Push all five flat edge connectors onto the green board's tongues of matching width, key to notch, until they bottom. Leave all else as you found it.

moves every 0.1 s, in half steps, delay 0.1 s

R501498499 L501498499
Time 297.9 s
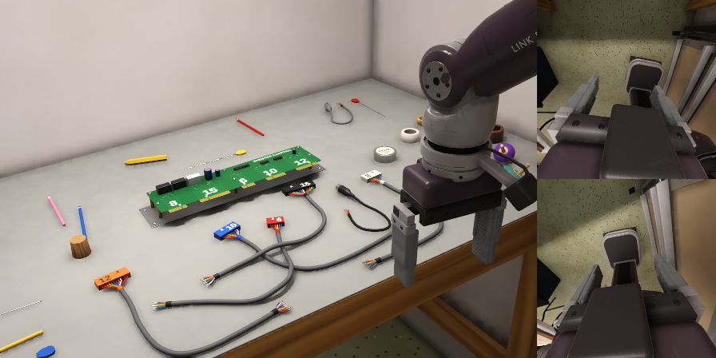C528 R633600398500600501595500531094e668507350 L542601382500600501595500532094e574510331

R501494499 L501494499
R501482499e500482500 L501482499e500482500
R501466499e499464501 L501466499e500464500
R501454499e500456500 L501452499e500456500
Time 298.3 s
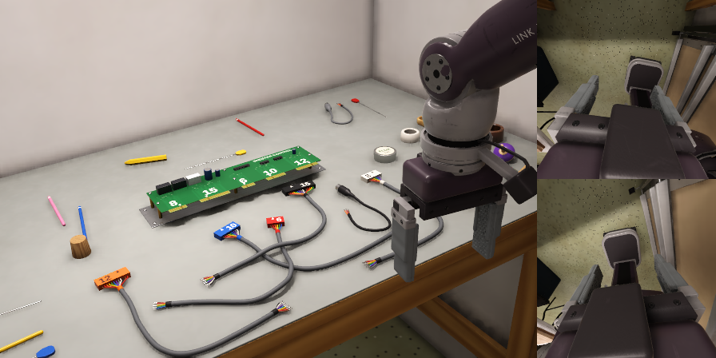C528 R633597398500600501595500531094e668506350 L542598382500600501595500532094e574509331

R500446497e503458494 L501444499e503456494
R500452497e503460497 L501452499e502458496
R501458499e500460500 L501458499e500460500
R501460499e500460500 L501460499e500460500
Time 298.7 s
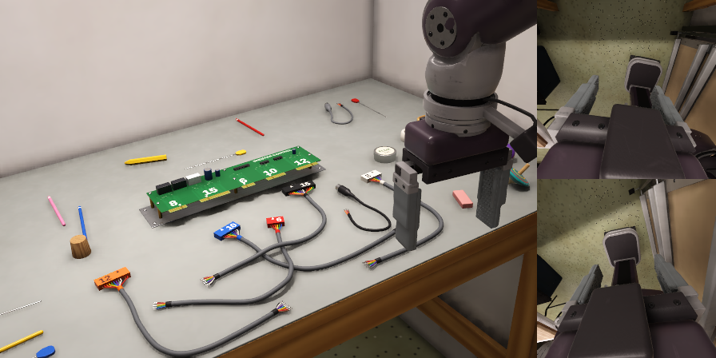C528 R633586398500600501595500531094e669496349 L542588382500600501595500532094e574499330

R501460499e500460500 L501460499e500460500
R501462499e499460501 L501462499e500460500
R501472499e497460506 L501470499e498462504
R501488499 Le498478504
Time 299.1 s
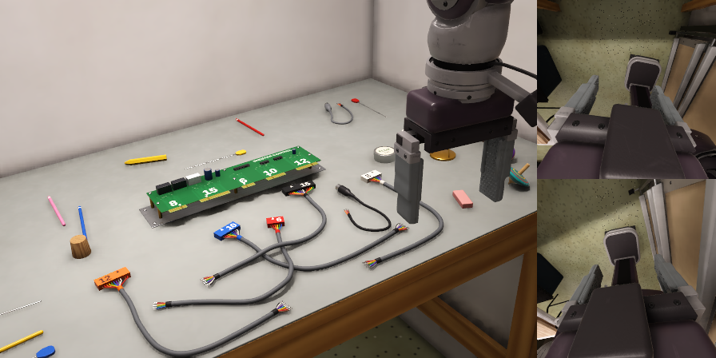C528 R633578398500600501595500531094e669487350 L542579382500600501595500532094e574490331

hold
hold
hold
hold
B501500500
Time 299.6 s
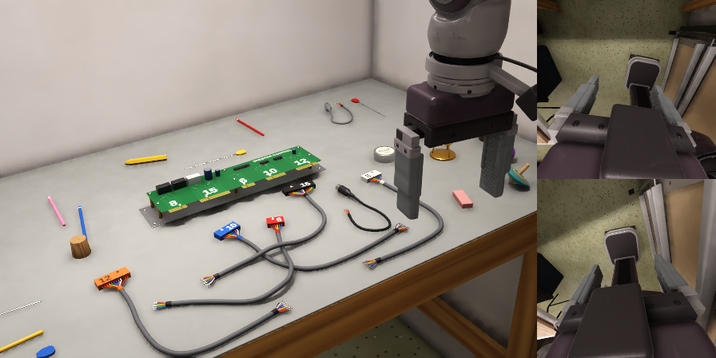C528 R633578398500600501595500531094e668484350 L542579382500600501595500532094e574488331

B508501500
R501498499 B520503500
B534505500
B546507500
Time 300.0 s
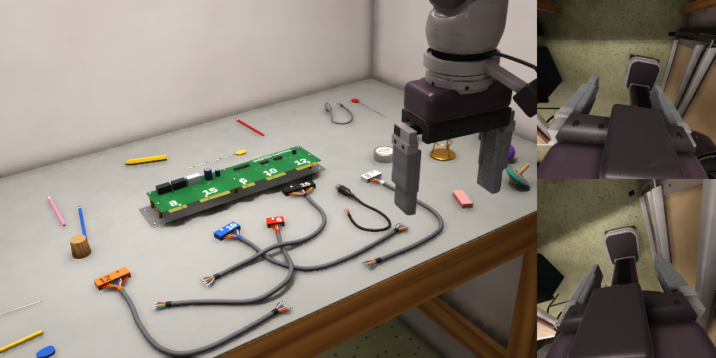C528 R632577400500600501595500531094e666484354 L541578384500600501595500532094e572487335

B553508500
B556508500
B555508500
B550507500
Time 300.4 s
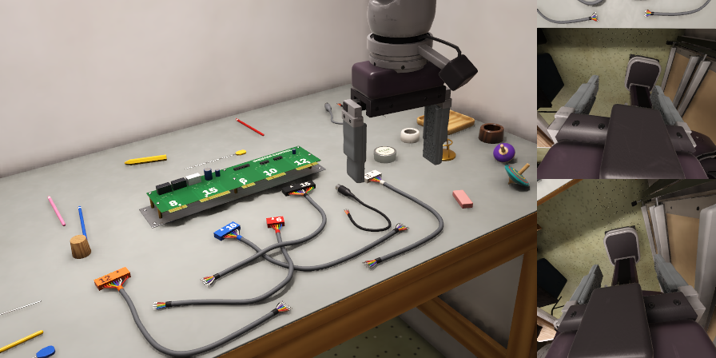C528 R621578422500600501595500531094e656484374 L529579406500600500595500532094e562488355

B541506500
B529504500
B514502500
hold
